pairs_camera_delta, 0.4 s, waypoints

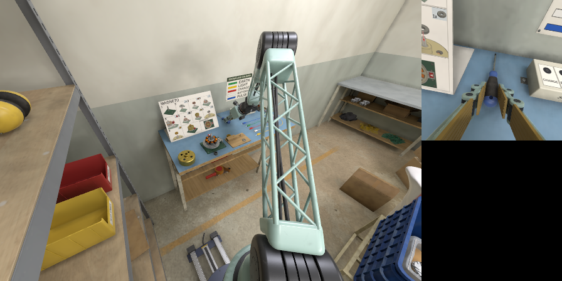R 146 -180 1326, -37 19 91, 84 -35 41, 31. Base. Camera 745, 0 -77 -64

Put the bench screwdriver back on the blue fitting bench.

position x=+0 y=+6 z=+3 rotation rx=-0.9 ry=+0.2 rz=-0.5 grip=-30 | base forward=+0 left=+0 turn_left=+0.0
